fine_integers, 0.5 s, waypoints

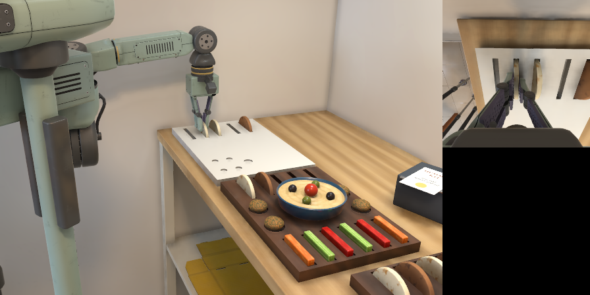R 772 115 45, 0 0 -100, 86 -52 0, 8. Base. Camera -270 -729 517, 74 55 -38, 60 -80 2
77231,11464,4493,27332,15450,10,807,0,0,0

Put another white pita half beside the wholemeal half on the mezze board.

77031,11025,9896,27336,15451,8,591,-17,-1,0
